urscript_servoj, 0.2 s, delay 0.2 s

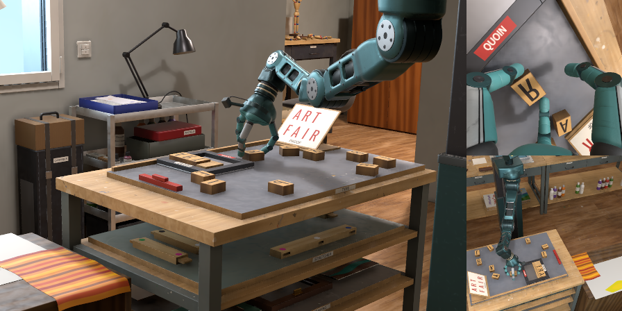R joints 25 59 45 35 -108 52, 667 -193 909, 37 -9 -93, 25 -95 19, 69, tips 0 -43 152, 37 21 152, -37 21 152. Torso joints 620. Base. Camera -729 1382 1347, 66 -72 -22, -73 -68 3
servoj([0.4306, 1.0259, 0.7859, 0.6054, -1.8860, 0.9075])
rq_move(136)
set_thumb([0.000, -0.043, 0.152])
set_index([0.037, 0.021, 0.152])
set_middle([-0.037, 0.021, 0.152])
set_torso([0.620])
set_base([0.000, 0.000, 0.0000])

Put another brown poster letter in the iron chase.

rq_move(177)
set_thumb([0.000, -0.031, 0.152])
set_index([0.037, 0.022, 0.152])
set_middle([-0.025, 0.014, 0.151])
set_base([0.000, 0.000, 0.0001])
